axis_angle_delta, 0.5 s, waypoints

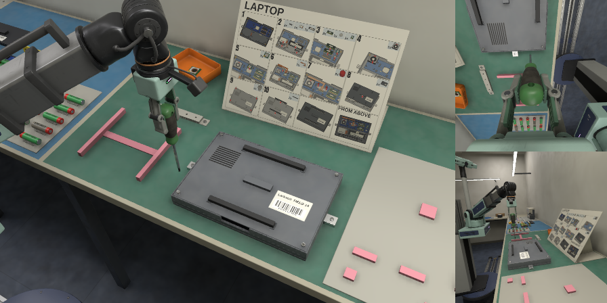R 434 -410 221, 0 0 -100, -100 1 0, 31. Base. Camera -59 -847 820, 58 35 -74, 46 -88 -6

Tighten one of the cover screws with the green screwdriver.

position: -3.1 -1.6 -0.5; rotation: 0.89 -0.38 0.26 0.1; gripper: 2.2
base: 0.0 0.0 0.0
